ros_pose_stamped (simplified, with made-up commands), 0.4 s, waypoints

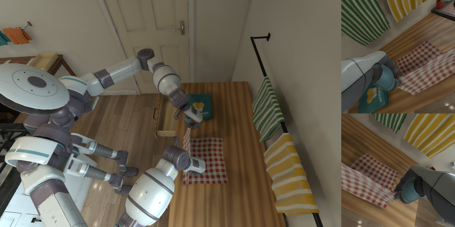R 740 -138 1000, -25 1 -97, 97 1 -25, 0, tips 21 51 153, 29 66 156, 5 64 154. L 735 128 1005, -24 0 -97, -97 0 24, 0, tips 22 -51 152, 30 -69 154, 6 -66 152. Base. Camera 759 -404 1886, -15 57 -81, 99 9 -12
right_pose: {position: {x: 0.7404, y: -0.1384, z: 1.0001}, orientation: {x: -0.699, y: -0.704, z: 0.085, w: 0.091}}
right_gripper: {position: 0.0000}
right_thumb: {thumb_x: 0.0206, thumb_y: 0.0506, thumb_z: 0.1535}
right_index: {index_x: 0.0293, index_y: 0.0657, index_z: 0.1556}
right_middle: {middle_x: 0.0052, middle_y: 0.0637, middle_z: 0.1540}
left_pose: {position: {x: 0.7347, y: 0.1283, z: 1.0045}, orientation: {x: 0.703, y: -0.701, z: -0.087, w: 0.083}}
left_gripper: {position: 0.0000}
left_thumb: {thumb_x: 0.0217, thumb_y: -0.0510, thumb_z: 0.1517}
left_index: {index_x: 0.0295, index_y: -0.0688, index_z: 0.1542}
left_middle: {middle_x: 0.0061, middle_y: -0.0664, middle_z: 0.1521}
base: {forward: 0.0000, left: 0.0000, turn_left: 0.000}

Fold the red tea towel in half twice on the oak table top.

right_pose: {position: {x: 0.7906, y: -0.1348, z: 0.9500}, orientation: {x: -0.698, y: -0.703, z: 0.093, w: 0.099}}
right_thumb: {thumb_x: 0.0236, thumb_y: 0.0715, thumb_z: 0.1455}
right_index: {index_x: 0.0287, index_y: 0.0489, index_z: 0.1489}
right_middle: {middle_x: 0.0059, middle_y: 0.0577, middle_z: 0.1509}
left_pose: {position: {x: 0.7836, y: 0.1306, z: 0.9544}, orientation: {x: 0.702, y: -0.700, z: -0.095, w: 0.094}}
left_thumb: {thumb_x: 0.0237, thumb_y: -0.0647, thumb_z: 0.1467}
left_index: {index_x: 0.0289, index_y: -0.0573, index_z: 0.1503}
left_middle: {middle_x: 0.0062, middle_y: -0.0649, middle_z: 0.1515}
base: {forward: -0.0001, left: 0.0000, turn_left: 0.000}
